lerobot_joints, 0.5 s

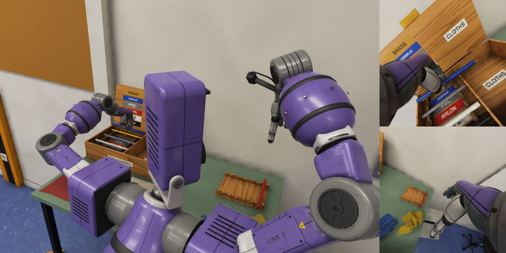R joints 33 140 53 94 -52 90 -139, 375 -189 458, 0 0 -100, 100 0 0, 96, tips 15 -12 123, 21 106 124, 4 106 125, -13 107 122. L joints 120 88 -69 84 90 -62 -3, 525 543 162, 15 1 -99, -99 -3 -15, 7, tips 15 -36 124, 20 -59 126, 4 -58 125, -13 -57 121. Torso joints 330. Base. Camera -312 -315 787, 76 46 -46, 54 -84 6
{"right_j1.pos": 33.4, "right_j2.pos": 139.8, "right_j3.pos": 53.0, "right_j4.pos": 94.5, "right_j5.pos": -51.8, "right_j6.pos": 90.5, "right_j7.pos": -138.8, "right_grip.pos": 100, "right_thumb_x.pos": 14.9, "right_thumb_y.pos": -12.0, "right_thumb_z.pos": 123.1, "right_index_x.pos": 21.1, "right_index_y.pos": 105.6, "right_index_z.pos": 124.2, "right_middle_x.pos": 3.9, "right_middle_y.pos": 106.3, "right_middle_z.pos": 125.3, "right_ring_x.pos": -12.6, "right_ring_y.pos": 106.7, "right_ring_z.pos": 121.6, "left_j1.pos": 119.9, "left_j2.pos": 88.1, "left_j3.pos": -69.1, "left_j4.pos": 84.1, "left_j5.pos": 90.1, "left_j6.pos": -62.3, "left_j7.pos": -3.1, "left_grip.pos": 8, "left_thumb_x.pos": 15.3, "left_thumb_y.pos": -36.0, "left_thumb_z.pos": 124.5, "left_index_x.pos": 20.4, "left_index_y.pos": -58.5, "left_index_z.pos": 125.7, "left_middle_x.pos": 3.7, "left_middle_y.pos": -58.3, "left_middle_z.pos": 124.7, "left_ring_x.pos": -13.0, "left_ring_y.pos": -56.8, "left_ring_z.pos": 121.3, "t1.pos": 330.2, "forward.pos": 0.0, "left.pos": 0.0, "turn_left.pos": 0.0}

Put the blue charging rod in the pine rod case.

{"right_j1.pos": 33.5, "right_j2.pos": 139.9, "right_j3.pos": 53.1, "right_j4.pos": 94.3, "right_j5.pos": -51.8, "right_j6.pos": 90.7, "right_j7.pos": -138.9, "right_grip.pos": 100, "right_thumb_x.pos": 14.9, "right_thumb_y.pos": -12.0, "right_thumb_z.pos": 123.1, "right_index_x.pos": 21.1, "right_index_y.pos": 105.6, "right_index_z.pos": 124.3, "right_middle_x.pos": 3.9, "right_middle_y.pos": 106.3, "right_middle_z.pos": 125.3, "right_ring_x.pos": -12.6, "right_ring_y.pos": 106.7, "right_ring_z.pos": 121.6, "left_j1.pos": 124.2, "left_j2.pos": 83.3, "left_j3.pos": -78.7, "left_j4.pos": 68.0, "left_j5.pos": 93.5, "left_j6.pos": -55.4, "left_j7.pos": -11.7, "left_grip.pos": 0, "left_thumb_x.pos": 14.8, "left_thumb_y.pos": -46.1, "left_thumb_z.pos": 121.4, "left_index_x.pos": 20.1, "left_index_y.pos": -51.6, "left_index_z.pos": 123.5, "left_middle_x.pos": 3.9, "left_middle_y.pos": -56.9, "left_middle_z.pos": 124.2, "left_ring_x.pos": -12.6, "left_ring_y.pos": -54.9, "left_ring_z.pos": 121.3, "t1.pos": 329.2, "forward.pos": 0.0, "left.pos": 0.1, "turn_left.pos": 0.0}
